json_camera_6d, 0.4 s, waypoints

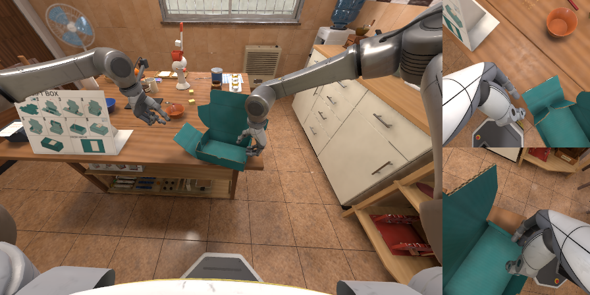R 100 -9 644, -53 38 76, 78 57 25, 40, tips 14 22 134, 25 78 135, 6 78 134, -11 81 131. L -231 -111 600, 68 52 51, 70 -25 -67, 10, tips 15 -32 134, 17 -70 135, 7 -47 80, -10 -43 72. Base. Head 2 47. Camera 572, 0 -68 -74
{"right": {"position": [0.100, -0.009, 0.644], "rotation": [0.335, -0.726, 0.601, 0.781, 0.571, 0.254], "gripper": 0.040, "thumb": [0.014, 0.022, 0.134], "index": [0.025, 0.078, 0.135], "middle": [0.006, 0.078, 0.134], "ring": [-0.011, 0.081, 0.131]}, "left": {"position": [-0.231, -0.111, 0.600], "rotation": [0.225, -0.816, 0.532, 0.696, -0.248, -0.674], "gripper": 0.010, "thumb": [0.015, -0.032, 0.134], "index": [0.017, -0.070, 0.135], "middle": [0.007, -0.047, 0.080], "ring": [-0.010, -0.043, 0.072]}, "base": [0.000, 0.000, 0.000], "head": [0.038, 0.825]}

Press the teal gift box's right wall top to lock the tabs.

{"right": {"position": [0.100, 0.000, 0.654], "rotation": [0.335, -0.726, 0.600, 0.780, 0.571, 0.255], "gripper": 0.044, "thumb": [0.014, 0.021, 0.134], "index": [0.025, 0.082, 0.136], "middle": [0.006, 0.082, 0.136], "ring": [-0.011, 0.081, 0.131]}, "left": {"position": [-0.231, -0.111, 0.600], "rotation": [0.225, -0.816, 0.532, 0.695, -0.248, -0.674], "gripper": 0.010, "thumb": [0.016, -0.032, 0.134], "index": [0.017, -0.070, 0.135], "middle": [0.007, -0.047, 0.080], "ring": [-0.010, -0.043, 0.071]}, "base": [0.000, 0.000, 0.000], "head": [0.038, 0.825]}
